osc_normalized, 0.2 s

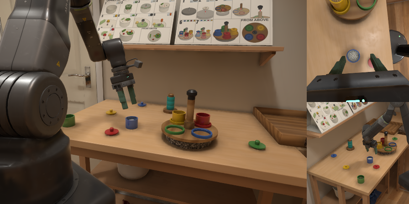R 464 142 973, 10 -27 -96, -94 -34 0, 71. Base. Camera -36 -376 1168, 76 60 -25, 62 -78 3

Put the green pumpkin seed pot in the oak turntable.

[-0.171, 0.255, -0.015, 0.000, 0.000, 0.000, -0.30, 0.000, 0.000, 0.000]
